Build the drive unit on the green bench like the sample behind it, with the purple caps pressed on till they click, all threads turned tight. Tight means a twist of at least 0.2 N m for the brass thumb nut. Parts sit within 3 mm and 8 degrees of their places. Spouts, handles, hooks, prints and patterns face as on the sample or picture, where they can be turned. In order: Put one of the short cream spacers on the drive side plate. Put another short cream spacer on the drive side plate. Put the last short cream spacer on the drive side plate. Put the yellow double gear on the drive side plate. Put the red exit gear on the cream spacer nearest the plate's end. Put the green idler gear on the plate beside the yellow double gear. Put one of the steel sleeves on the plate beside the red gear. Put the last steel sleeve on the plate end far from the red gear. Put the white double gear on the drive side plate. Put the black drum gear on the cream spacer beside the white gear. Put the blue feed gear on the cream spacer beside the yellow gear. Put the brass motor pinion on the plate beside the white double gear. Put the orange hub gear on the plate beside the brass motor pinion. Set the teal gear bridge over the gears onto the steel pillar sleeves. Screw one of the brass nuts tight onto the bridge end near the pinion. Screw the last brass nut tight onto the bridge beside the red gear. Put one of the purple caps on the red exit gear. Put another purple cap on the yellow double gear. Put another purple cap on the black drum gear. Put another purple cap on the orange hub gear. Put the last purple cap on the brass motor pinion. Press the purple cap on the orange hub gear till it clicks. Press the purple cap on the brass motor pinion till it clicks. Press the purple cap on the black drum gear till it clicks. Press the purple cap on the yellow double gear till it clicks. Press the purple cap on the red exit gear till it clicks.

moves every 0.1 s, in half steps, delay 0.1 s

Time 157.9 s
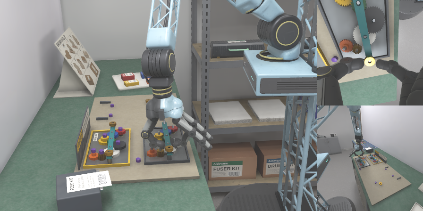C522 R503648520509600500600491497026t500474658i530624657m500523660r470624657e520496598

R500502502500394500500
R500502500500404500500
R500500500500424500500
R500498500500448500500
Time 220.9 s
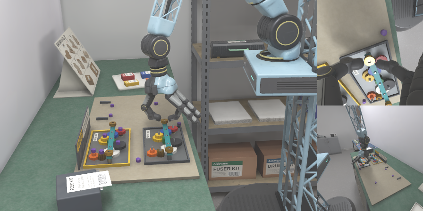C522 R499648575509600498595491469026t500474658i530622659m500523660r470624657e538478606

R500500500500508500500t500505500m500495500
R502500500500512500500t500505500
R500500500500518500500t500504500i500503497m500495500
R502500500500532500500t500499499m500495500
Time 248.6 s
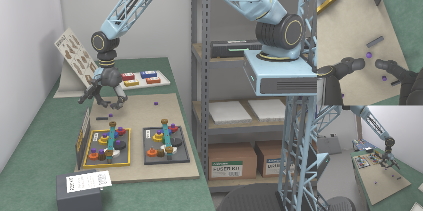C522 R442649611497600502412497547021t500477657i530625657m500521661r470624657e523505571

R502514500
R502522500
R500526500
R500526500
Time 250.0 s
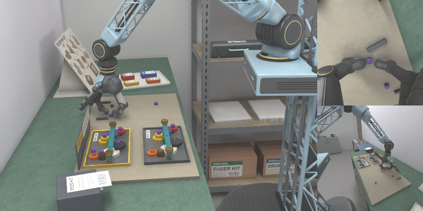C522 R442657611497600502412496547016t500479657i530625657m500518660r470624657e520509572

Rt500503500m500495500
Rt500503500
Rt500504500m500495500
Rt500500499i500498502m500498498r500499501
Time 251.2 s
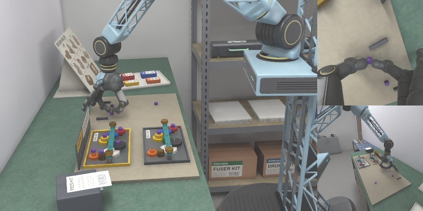C522 R444653610497600501410496543008t500482658i530611667m500513661r470612667e522506572

R589460447500448500500e570428498
R604464434500436498500
R606472428500430498500
R605484424500428498500
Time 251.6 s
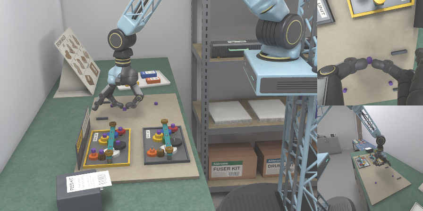C522 R461645600496600500400496509008t500482658i530610668m500513661r470609668e536490573

R599492416500428498500
R591498409500430498500e556466497
R584500403500430498500
R578500398500430498500
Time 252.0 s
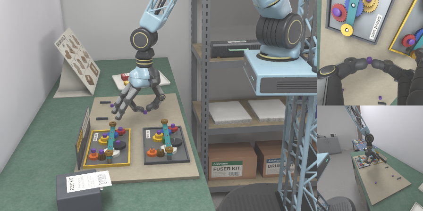C522 R482643582496600498410496457008t500482658i530610668m500513661r470609669e550479575

R572498394500430498500
R567500388500430498500
R561502387500434498500
R550504399498442498500e522502473
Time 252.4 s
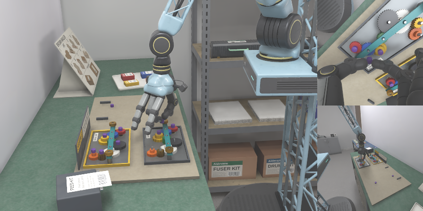C522 R498643560497600498444496418008t500482658i530610668m500513661r470609669e559476572

R537506422498454498500e513506477
R525508447498470498500e505506486
R514506471498484500500e498504494
R505502488498494500500e496500500
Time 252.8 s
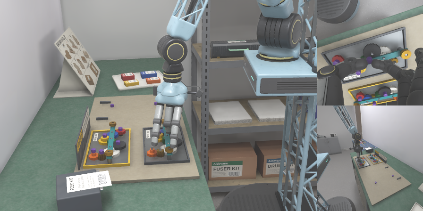C522 R507644543499600497475497403008t500482658i530610668m500513661r470609669e563477567

Re496500502
hold
hold
R500506502
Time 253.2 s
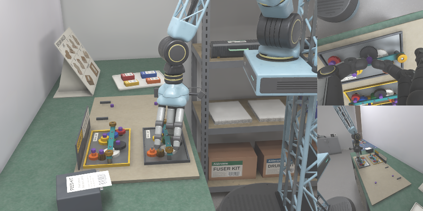C522 R508645541499600496478496402008t500482658i530610668m500513661r470609669e563477567

R498512504
R498516504
R500514500
R502510500
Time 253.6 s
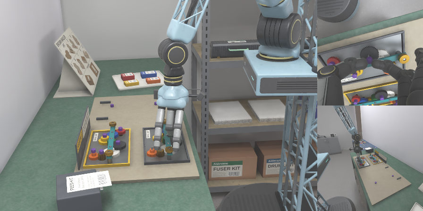C522 R507647541499600496478496403008t500482658i530610668m500513661r470609669e561478566

R500508500
R500508502
R500508500
R500506500
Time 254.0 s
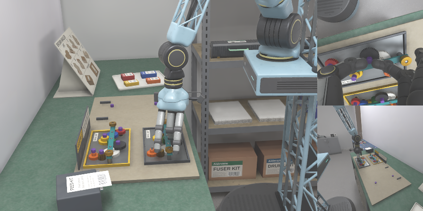C522 R507649541499600496478496403008t500482658i530610668m500513661r470609669e559479566

R500504502
R500502502
hold
hold
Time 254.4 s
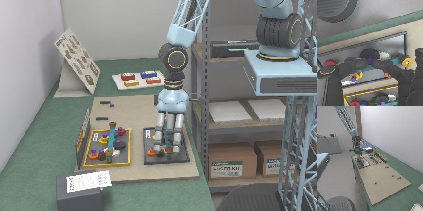C522 R507650541499600496478496403007t500482658i530610668m500513661r470609669e559480565

Rt500501499m500497498
R500498500t500501500m500499500
Rt500499500m500501500
R500496500
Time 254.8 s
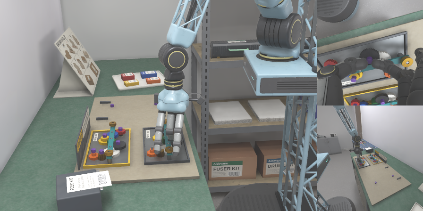C522 R507650541499600496478496403008t500482658i530610668m500513661r470609669e559480565

R500494500t500498500m500502500
R500490502t500496500i500507495m500505500r500507495
R497484514500502500500t500494499i500511492m500507499r500511492
R494478528500504500500t500496499i500511491r500512491
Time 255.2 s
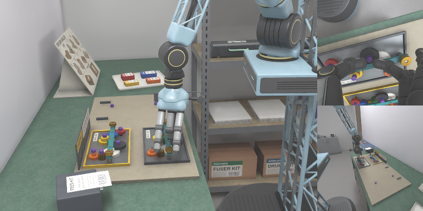C522 R507648542499600496478496403013t500480658i530613666m500516661r470612666e560479566

R491478554500506500500t500498500i500508494r500509493
R487482579500510500500i500505496
R480490601500512500500
R477496613500514498500r500502499
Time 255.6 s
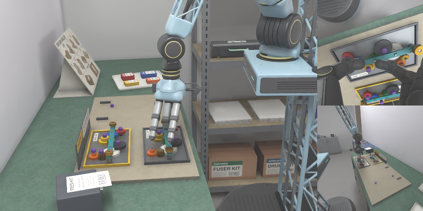C522 R505644555499600496472496404021t500477658i530624658m500521660r470623658e560475573

R477500617502516498500i500503497e477492551
R479500619502516500500e479494549
R479498619502514500500e477494551
R477500619500514500500e473496555
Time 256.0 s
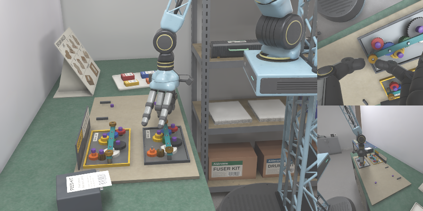C522 R500644579499600496462496408021t500477658i530622660m500521660r470624658e555473585

R477500619500514500500
R479500619502516500500
R479500619502516500500
R477502617502514500500
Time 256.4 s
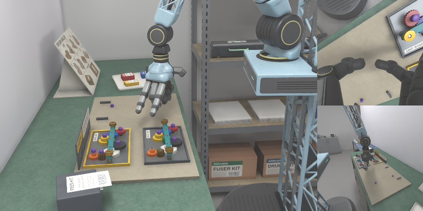C522 R495644605498600496452496412021t500477658i530622659m500521660r470624658e549472598

R477506617500514500500
R477510615500514500500e467514550
R480516607502514500500e463520544
R483522589502512500500e465520542
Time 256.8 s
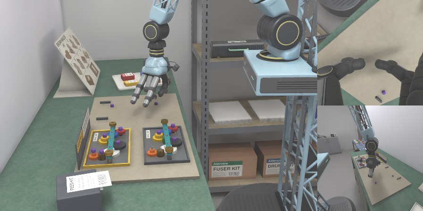C522 R490646630498600496443496418021t500477658i530622659m500521660r470624658e542474611

R488520565502508500500
R494516540502504500500
R497508516
hold
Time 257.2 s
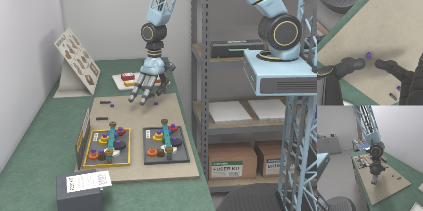C522 R488649642498600497439497421021t500477658i530622659m500521660r470624658e536478618

hold
hold
hold
hold
R500506500
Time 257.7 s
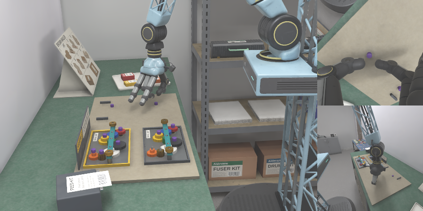C522 R488650642498600498439497421021t500477658i530622659m500521660r470624658e536478619

R500514500
R500522500
R500526500
R502524500
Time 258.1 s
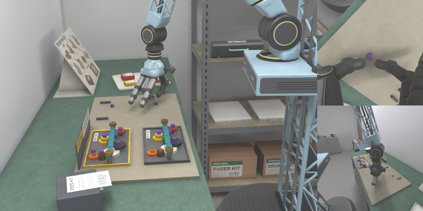C522 R488652642498600498439497421021t500477658i530622659m500521660r470624658e534480619

R500520500
R500512500
R500506500
hold
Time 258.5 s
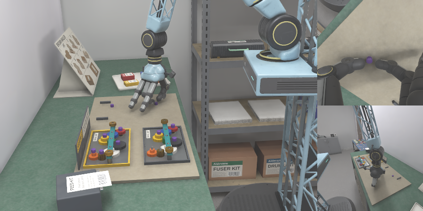C522 R488657642498600498439497421021t500477658i530622659m500521660r470624658e531482621

R502502500
hold
hold
Rt500502500i500503498m500498500
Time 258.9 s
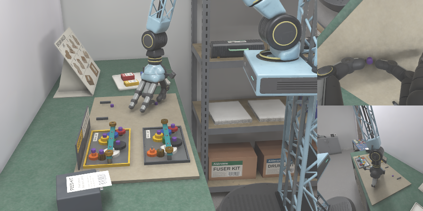C522 R488657642498600498439497421021t500477658i530622659m500521660r470624658e530483622

Rt500505500m500495500
hold
Rt500504500m500495500
Rt500504500m500495500
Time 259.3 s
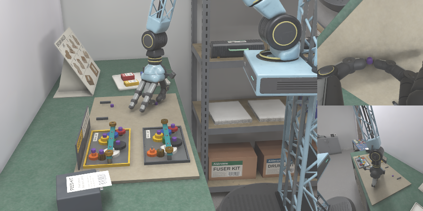C522 R488657642498600498439497421014t500480658i530624657m500517660r470624658e530482622

Rm500495500
Rt500504500m500495500
Rt500500499m500498499
R500498500t500501498i500495504m500497497r500498502
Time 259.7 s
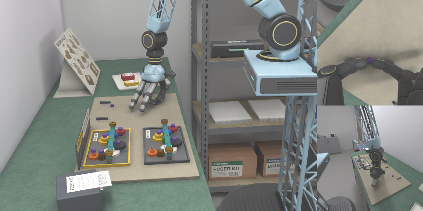C522 R488657642498600498439497421007t500483659i530624657m500514661r470624658e530482621

R500494500i500493506r500496504
R500486498t500503498i500493506m500496498r500495504
R501476488i500493505r500495504
R500468474500502500500i500492506r500496503
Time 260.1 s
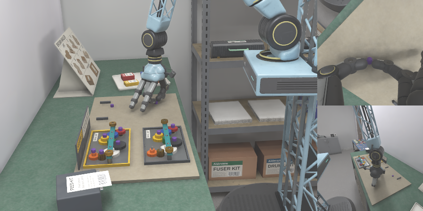C522 R488656642498600498439497421008t500482658i530619662m500513660r470620661e532482621

R499462446i500493505r500495504
R501462420
R502464402e540478428
R500468392e540484424
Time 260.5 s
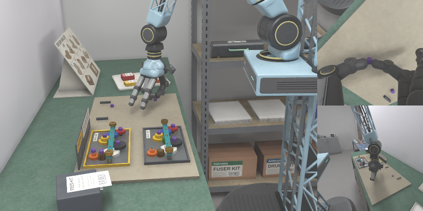C522 R488648631498600497438497421008t500482658i530611668m500513660r470614666e539477612

R499478386e536490428
R501488382e528496432
R501494380e524500433
R501498380e522506433
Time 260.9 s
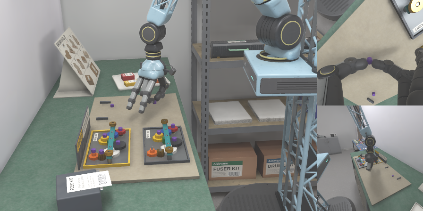C522 R488643607498600498438497421008t500482658i530610668m500513660r470613666e546474597

R501500382e520508435
R501500382e520510437
R501500382e522512437
R499500382e522514439
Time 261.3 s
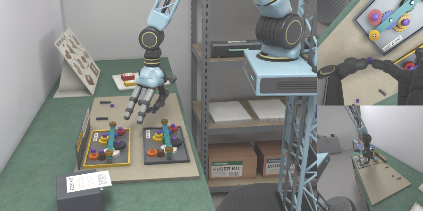C522 R489643582498600498438497421008t500482658i530610668m500513660r470613666e551476582

R501500382e522516439
R501500382e522518439
R501500380e523520441
R501502382498500502500e521522443
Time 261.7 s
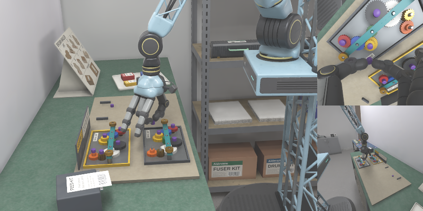C522 R489643556499600498438498421008t500482658i530610668m500513660r470613666e556480568

R500504392e517522449
R499506408e513522455
R500506434
R500506458
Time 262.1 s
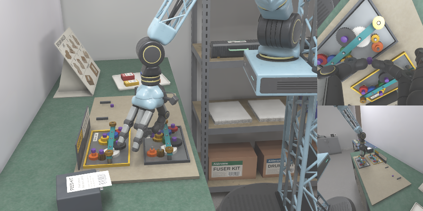C522 R489644533498600498438497421008t500482658i530610668m500513660r470613666e560485556

R501502482
R500502494
R500500500
hold
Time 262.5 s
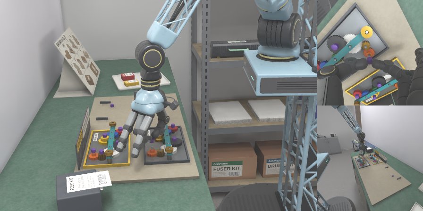C522 R489644528498600497438497421008t500482658i530610668m500513660r470613666e560487553

R500500502
R500506502
R502512502
R502514502
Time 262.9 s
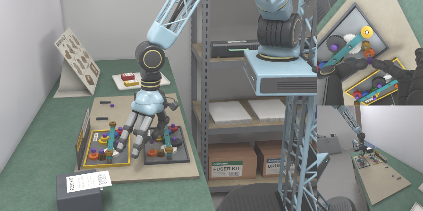C522 R489645528498600497438496421008t500482658i530610668m500513660r470613666e560487553

R500514502
R500512500
R500510500
R500506500
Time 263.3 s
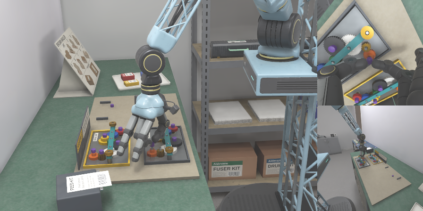C522 R489648528498600497438497421008t500482658i530610668m500513660r470613666e558488553

R500506500
R500506500
R500506500
hold
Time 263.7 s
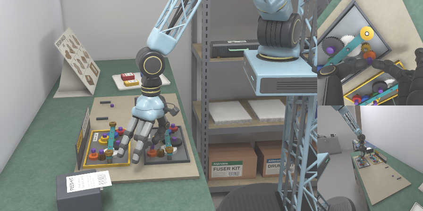C522 R489650528498600497438496421008t500482658i530610668m500513660r470613666e557489552

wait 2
Rt500501500m500497499
R500498502t500501500m500499500
R500496502t500499500m500501500
R500496500
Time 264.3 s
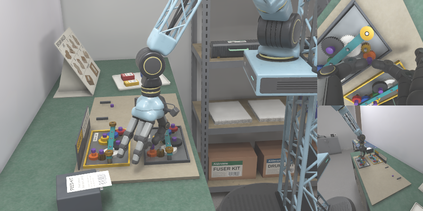C522 R489650528498600497438496421008t500482658i530610668m500513660r470613666e557489552

R500494500t500498500m500502500
R500492502t500496500i500506495m500505500r500505496
R499486514t500495500i500510492m500507500r500508493
R496482530i500511491r500509493
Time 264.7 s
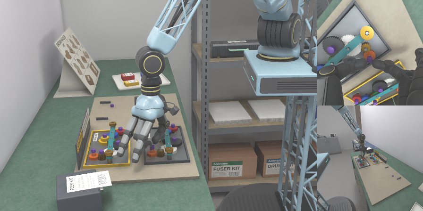C522 R489649528498600497438496421012t500481658i530611667m500515660r470614666e558489553

R491486560i500507495r500507494
R485492585i500504497e482482541
R480496609i500503498r500502498e473484551
R477498621i500503498e466484560
